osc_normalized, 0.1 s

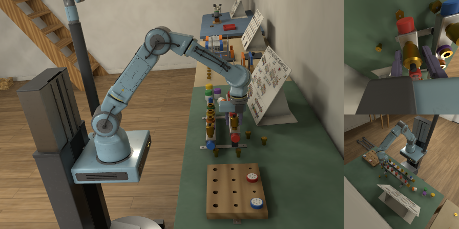R 608 -1 959, -1 1 -100, -100 4 1, 40. Base. Camera 536 -1172 1591, -15 89 -44, 99 11 -11

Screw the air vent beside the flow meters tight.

[-0.011, 0.025, 0.001, 0.007, 0.003, 0.340, -0.11, 0.000, 0.000, 0.000]
